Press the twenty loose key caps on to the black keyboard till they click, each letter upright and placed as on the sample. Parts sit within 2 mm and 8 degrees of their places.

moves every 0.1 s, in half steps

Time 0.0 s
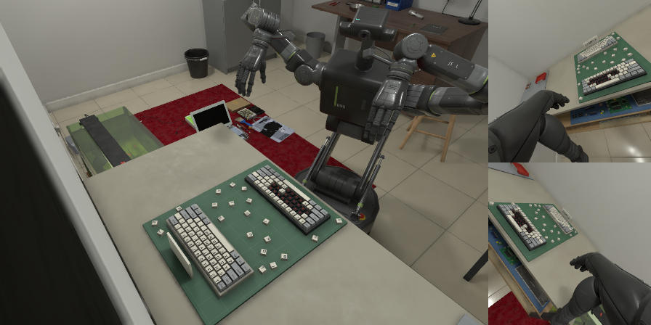C540 R508629507500600501445501416096t515488623i521606624m504606625r487607622l472604602e506600607 L595627439500600500555500583096t515512623i521394624m504394625r487393622l472396602e675604440

R496500505 L498500504
B501498503
B504494512
L497500502 B508487525
B513480538
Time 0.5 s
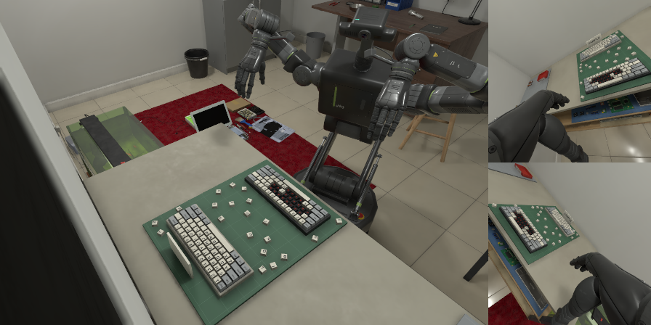C540 R507629502500600501450501414096t515488623i521606624m504606625r487607622l472604602e501600604 L597627438500600500551500586096t515512623i521394624m504394625r487393622l472396602e676604441

B517474549
B520469559
B523465568
B526459578
B527458580
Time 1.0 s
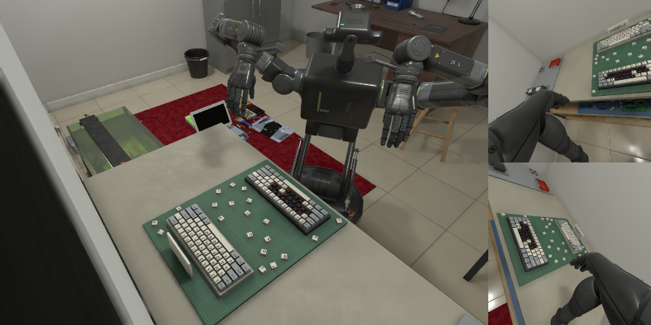C540 R500629475501600501471501404096t515488623i521606624m504606625r487607622l472604602e475599575 L603627433500600500530500595096t515512623i521394624m504394625r487393622l472396602e683605455

B528459580
B529460581
B529461580
B527463575
B525465568
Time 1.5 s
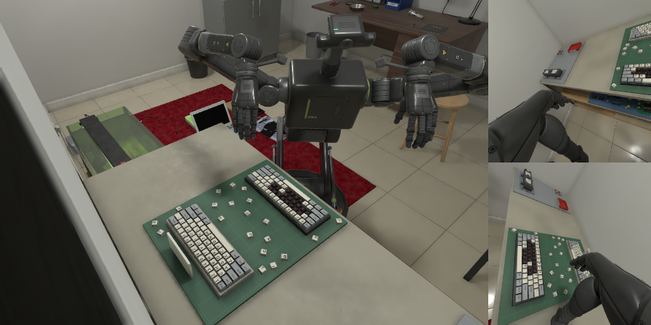C540 R505629442500600501499501400096t515488623i521606624m504606625r487607622l472604602e452598531 L614627431500600500502500600096t515512623i521394624m504394625r487393622l472396602e685605475

L500498507 B522469560
B518473552
B514478542
B509484530
B505491517
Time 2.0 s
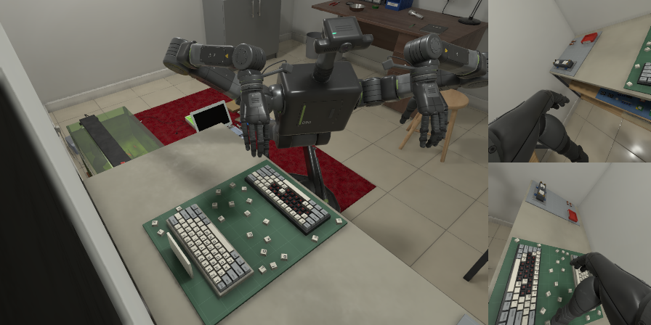C540 R510629425500600501514501401096t515488623i521606624m504606625r487607622l472604602e444598501 L620627431500600500486500599096t515512623i521394624m504394625r487393622l472396602e683605487

hold
hold
hold
hold
hold
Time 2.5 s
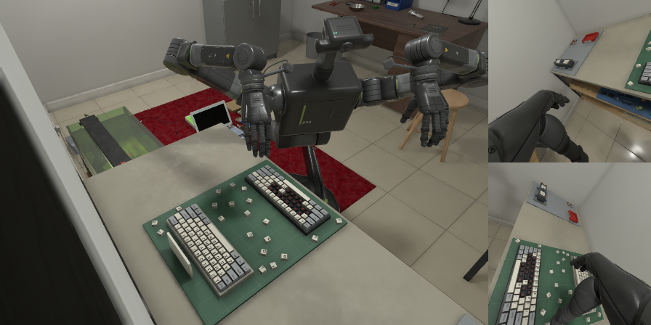C540 R511629425500600501515501401096t515488623i521606624m504606625r487607622l472604602e443598500 L621627431500600500486500599096t515512623i521394624m504394625r487393622l472396602e683605488

R497504502m500499500 L497502502
R498502504i498500500m500488501r500494501l500499500
Ri496500500m500457488r500467498l502482507
Ri495500500m501442464r502439474l505451500 L497500502
Rm502458455r502446453l507438474
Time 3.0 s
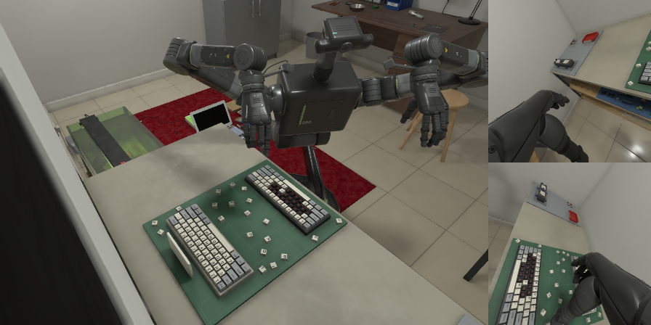C540 R511629425500600501515501401076t515488623i517605624m505552601r487554607l474567608e443598500 L621627432500600500486500599096t515512623i521394624m504394625r487393622l472396602e683606488

Ri498500500m502482466r504471452l505458454
Rm501496486r502494474l503487462
Rm500498493r500499492l501500483 L497500502
Rr500500495l501500494
R494504502500498500500t500505501i500495501m500500497l500500496
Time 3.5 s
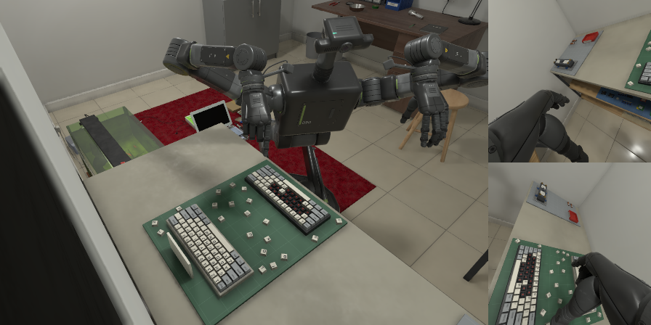C540 R511629425500600501515501401071t515488623i515605624m506543575r490540568l479539561e443598499 L621627431500600500486500599096t515512623i521394624m504394625r487393622l472396602e683605488

R490508503500494500500t500510502i500490502
R484518505500488500500t500512501i500488501l500500499
R474532505500478500500t500511499i500487495
R468540504500472500500t500510494i500489491
R462546503499468498500t499511488i500489484
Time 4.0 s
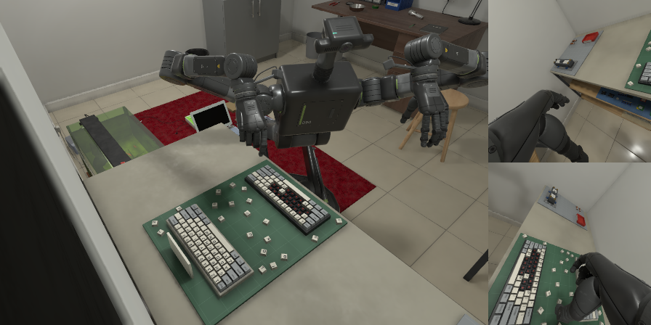C540 R507635425499600501530501405042t515506621i516584618m506544574r490540566l479539560e438607498 L621627431500600500486500599096t515512623i521394624m504394625r487393622l472396602e683605488

R462546506499468498500t501511484i501489487
R462548506500466500500t501510488i501490492
R460548507500466500500t501511493i501490498
R462546506500468500500t501510498i501490500
R460548507500468500500t501511499i501495500
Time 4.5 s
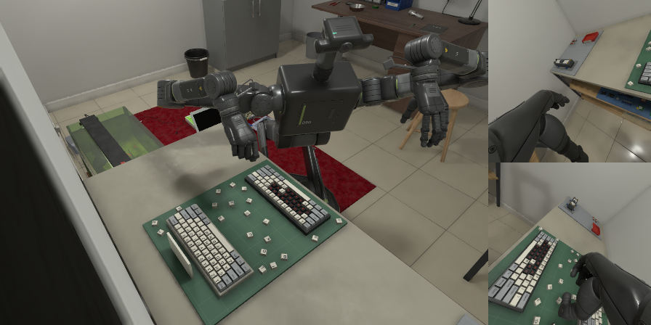C540 R499646426500600500555500416017t517523607i517567608m506544574r490540566l479539560e431630496 L621627431500600500486500599096t515512623i521394624m504394625r487393622l472396602e683606488

R463548508500466500500i501495500
R462548509500466500500t500501500i500499499
R463548508500466500500t499495500i500496499m500500498r500501498l500500498
R463548508500466500500t500498500i500498500m501500500r500501500l501500500
R463548508500466500500t501503500m500500501
